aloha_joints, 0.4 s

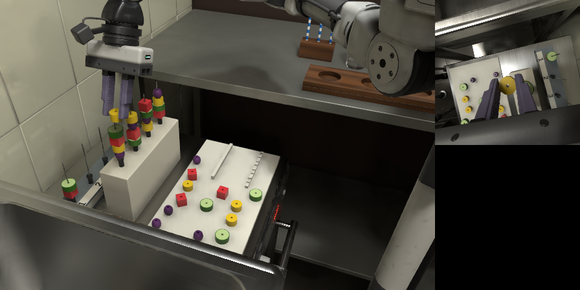R joints 25 93 -82 107 107 -78 -31, 622 307 288, -16 34 -93, 91 41 -1, 23. Torso joints 663. Base. Camera 54 607 664, 57 -57 -59, -70 -71 1
[0.430, 1.627, -1.427, 1.874, 1.871, -1.367, -0.549, 0.21, 0.663, 0.000, 0.000, 0.000]

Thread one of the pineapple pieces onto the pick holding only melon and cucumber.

[0.198, 1.625, -1.446, 1.467, 1.876, -1.421, -0.765, 0.19, 0.663, 0.000, 0.000, 0.000]
